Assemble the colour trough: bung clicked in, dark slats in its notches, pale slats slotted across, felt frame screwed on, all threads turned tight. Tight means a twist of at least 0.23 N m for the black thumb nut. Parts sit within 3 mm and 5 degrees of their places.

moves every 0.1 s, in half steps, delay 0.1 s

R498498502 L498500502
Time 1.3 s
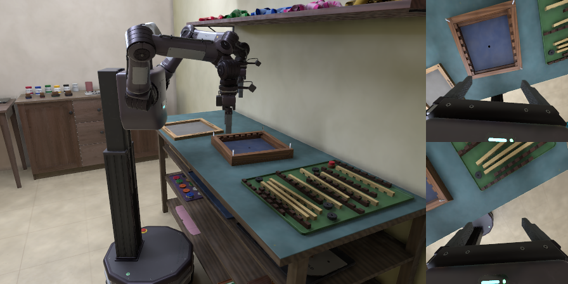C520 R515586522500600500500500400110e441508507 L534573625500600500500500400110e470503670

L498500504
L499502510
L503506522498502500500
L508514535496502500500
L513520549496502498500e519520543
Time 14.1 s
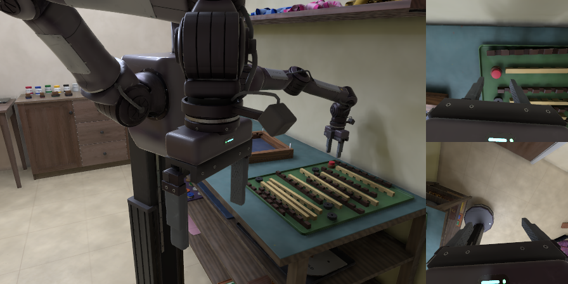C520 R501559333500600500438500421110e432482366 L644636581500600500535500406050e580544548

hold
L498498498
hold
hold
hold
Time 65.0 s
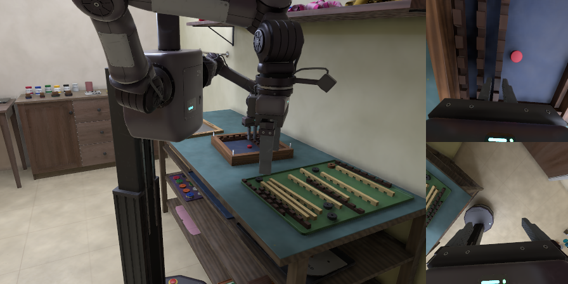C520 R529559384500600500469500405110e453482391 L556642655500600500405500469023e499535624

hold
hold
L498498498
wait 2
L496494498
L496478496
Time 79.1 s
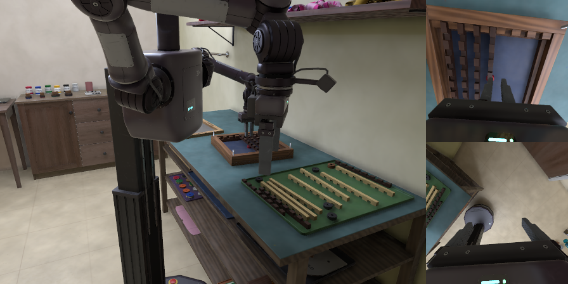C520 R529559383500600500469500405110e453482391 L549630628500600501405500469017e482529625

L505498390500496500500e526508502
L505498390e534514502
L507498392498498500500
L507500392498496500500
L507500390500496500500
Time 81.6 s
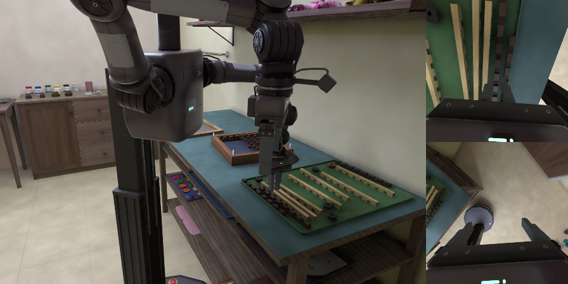C520 R528559383500600500469500405110e453481391 L559640502500600500410500457017e560540569

hold
hold
L500498504
hold
L500500504
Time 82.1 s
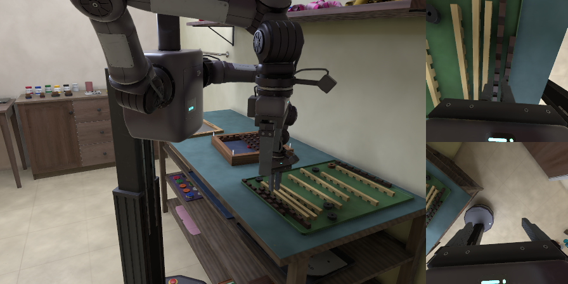C520 R528559383500600500469500405110e453481391 L559640502500600500410500457017e560540570

hold
hold
hold
L498514504500498500500
L496530506
L496534504
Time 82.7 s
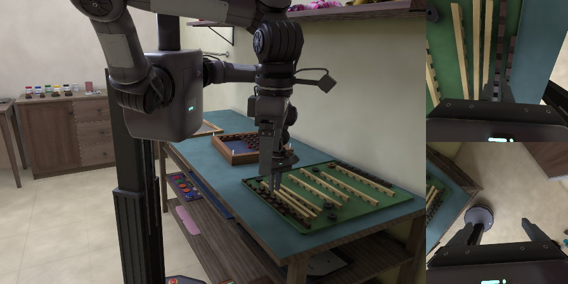C520 R528559383500600500469500405110e453481391 L559641503500600500410500457017e560541570

L498528502
L498522502
L498516502
L498508502
hold
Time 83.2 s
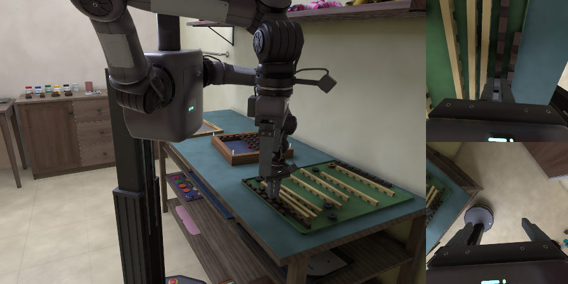C520 R529559383500600500469500405110e453481391 L559649503500600500410500456017e560545569

hold
L500500502500500500483
hold
hold
L498498502
hold
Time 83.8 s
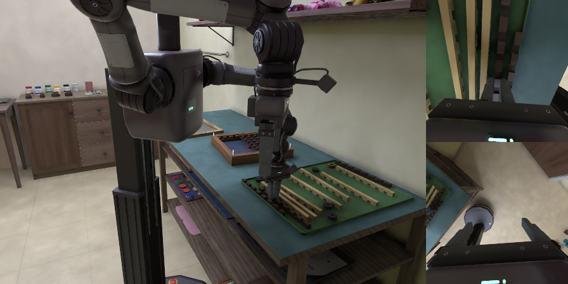C520 R528559383500600500469500405110e453481391 L559650503500600500410500457013e560545569

hold
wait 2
L498478502
L498456502e502474502
L498430502e501460508
L497414508e499454518
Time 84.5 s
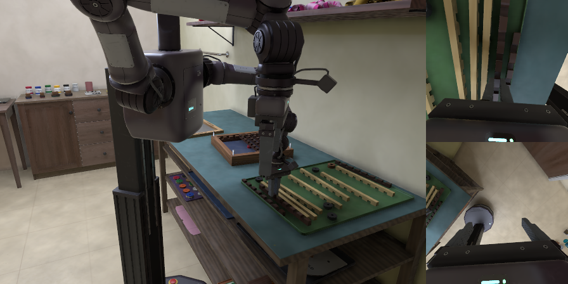C520 R529559383500600500469500405110e453482391 L559645503500600500410500457012e560543569

L494418536e487456543
L490434565e476448561
Re508502497 L486464587e463462580
L483490601500502500500e450492593
L483498605500504500500e437506598
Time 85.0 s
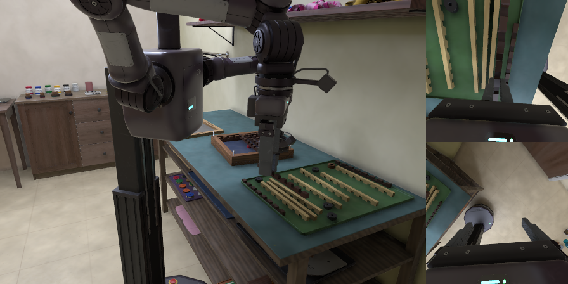C520 R528559383500600500469500405110e453481390 L557627515500600500410500457012e554530584

L485498605e428508593
L483500605500504500500e414510594
L483500603e404522586
L483500603500502498500
L483500605500504498500
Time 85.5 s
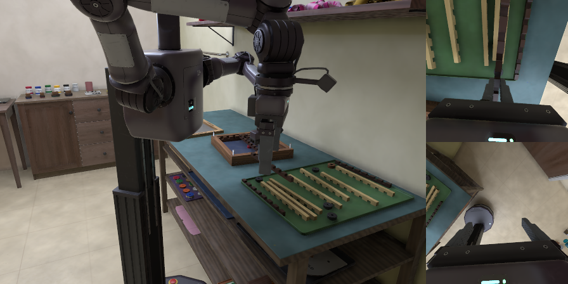C520 R529559383500600500469500405110e453482390 L553626544500600499408500460012e531534611

L483498603
L483500603500502500500
L483500601500504500500e394508525
L483500603500504500500e405490516
Re506500500 L483498603500504500500e417470507
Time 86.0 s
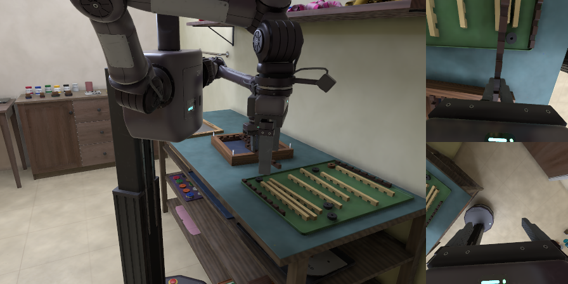C520 R528559383500600500469500405110e453482391 L549627573501600498407500463012e498540624

L483498603e430456501
L483498603500504498500e442454496
L483498603e456464493
L483498601500504500500e464476494
L483498603e472488494
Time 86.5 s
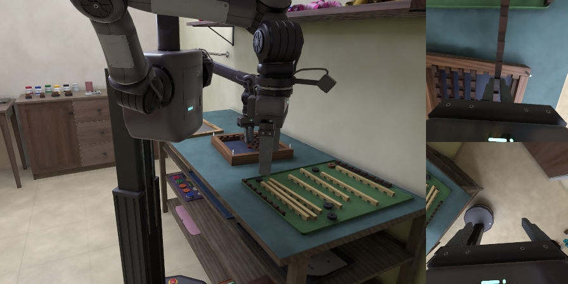C520 R528559383500600500469500405110e453482391 L545627602501600498406500466012e479530624

L483498603500502498500e476494494
L483498601498504498500e484492497
L483500601e498490498
L483502601500502500500e510494501
L484510593e514502503
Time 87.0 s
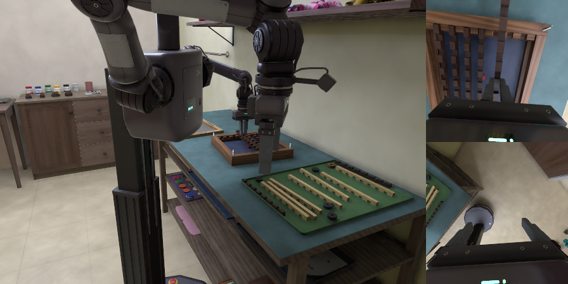C520 R528559383500600500469500405110e453482391 L541627631502600496405500469012e473526623

L487520579
L491528551
L493530522
L496518504
hold
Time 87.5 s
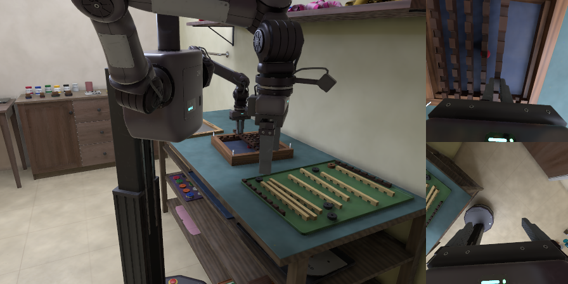C520 R529559384500600500469500405110e453482391 L538633649501600496405500469012e478527624

L498498498
hold
L498498500
hold
L496498498
L496498496
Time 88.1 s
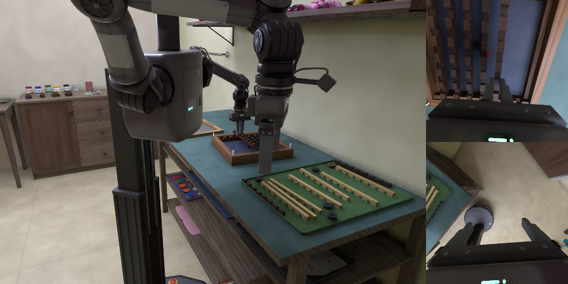C520 R529559383500600500469500405110e453482391 L538634649501600496405500469012e479528624

hold
hold
hold
L498500500
L498504500
L498508498
